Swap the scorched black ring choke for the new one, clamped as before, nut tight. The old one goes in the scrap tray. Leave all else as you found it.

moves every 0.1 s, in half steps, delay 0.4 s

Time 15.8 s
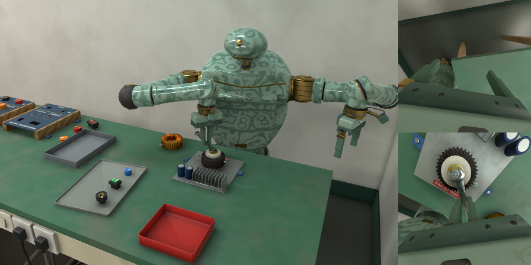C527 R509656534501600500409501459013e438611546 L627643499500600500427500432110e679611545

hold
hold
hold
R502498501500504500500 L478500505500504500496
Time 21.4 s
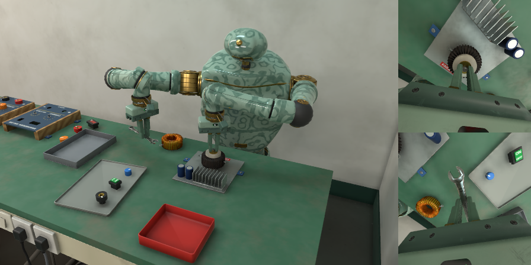C527 R451645526500600500425500433013e416607586 L516656522500600500401500484012e587613510

L502498501501392498500e500498500
L502498501501394498500e500498500
L502498501501396498500e500498500
L504498502501392498500e500496500
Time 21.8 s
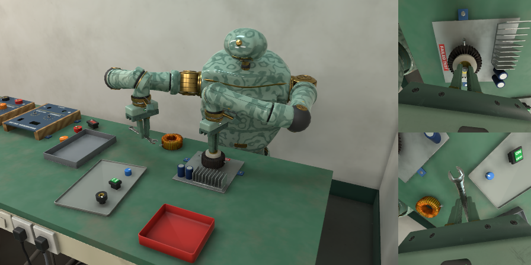C527 R451645526500600500425500433013e416607587 L515656522500600500443500418012e586618510

L503498504501392498500e503496499
L503498504501394498500e500496500
L503498504501394498500e500498500
L503498504501394498500e500500500
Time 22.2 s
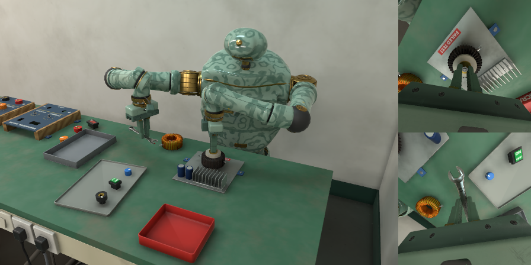C527 R451644526500600500426500433013e416606587 L515656521500600500520500402012e586618510

L503498504503392499500e497502501
L500498504503394499500e497500501
L500498504501396498500e500496500
L500498504501396498500e500496500
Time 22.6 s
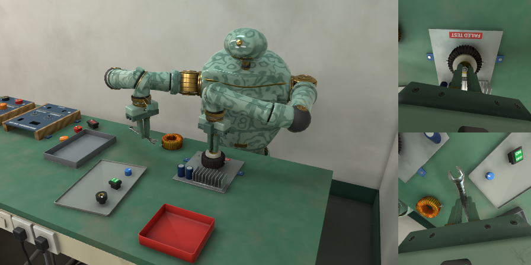C527 R451645526500600500425500433013e416606586 L516656521500600500590500457012e586617510

L500498504503394499500e500500500
L500498504503392499500e500502500
L500498504503394499500e497502501
L498498504501394498500
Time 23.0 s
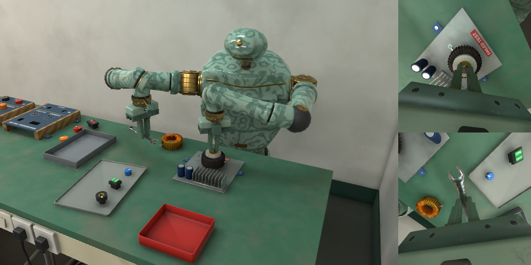C527 R451645525500600500426500433013e416606586 L516656521500600500596500527012e586617510

L499498502501394498500
L499498502502402501500
L499498502502438501500
hold
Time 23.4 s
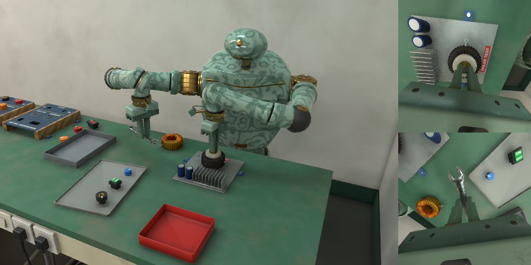C527 R451644525500600500426500433013e416606587 L516656521500600500537500593012e585618511

hold
L499500502499500502500
hold
hold
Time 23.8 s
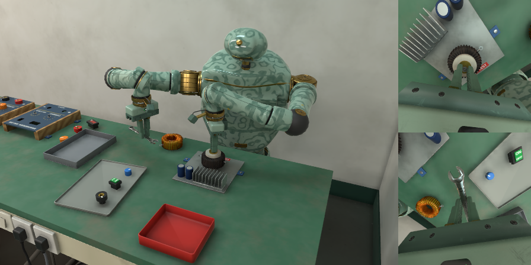C527 R451644526500600500425500433013e416606587 L516656522501600500482500598012e585621511

L499498502500502500510
L499498502500502500508
hold
hold
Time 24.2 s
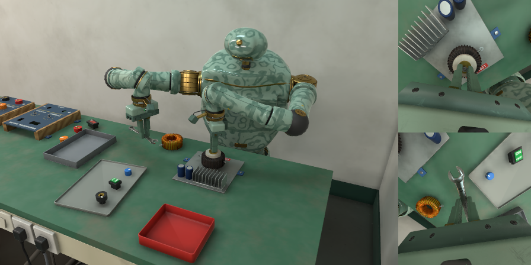C527 R451644526500600500425500433013e416606587 L516656522500600500480500598012e585622511

L500500500500506500500
L500500500499544502500
L501498503499584502500
L501498503499602502500
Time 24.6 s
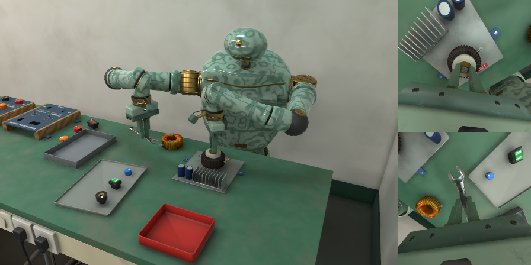C527 R451645526500600500425500433013e416606587 L516656522500600500481500598020e585621511

L499498502499606502500
L500498500497606501500
L502498501497604501500
L501498503500606500500
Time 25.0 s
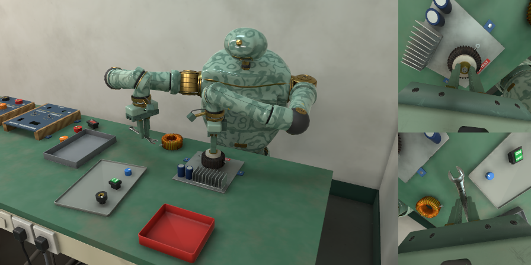C527 R451645526500600500425500433013e416606587 L516656522500600500514500599020e585619511

L499498502500606500500
L500498500499606502500
L502496501499606502500
L501498503499606502500e502484501
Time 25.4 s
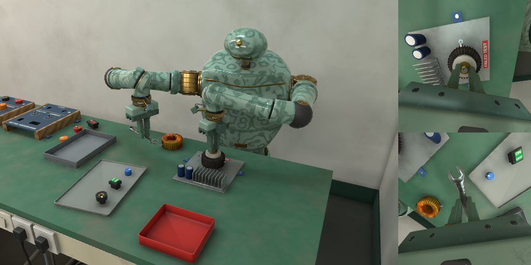C527 R451645526500600500425500433013e416606587 L516656522500600500581500559020e587613510

L499498502499604502500
L500498500499604502500
L501498503499606502500
L501498503499606502500
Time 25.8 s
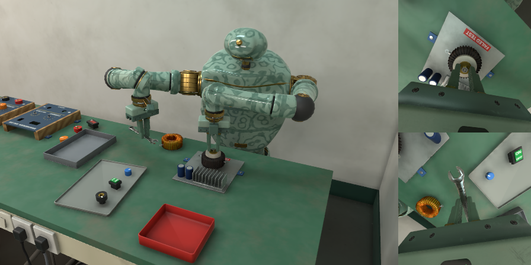C527 R451645526500600500425500433013e416606587 L516656522500600500598500482020e587606511

L500498500499604502500
L499498502499604502500
L499498502497606501500
L501498503497606501500e496492503
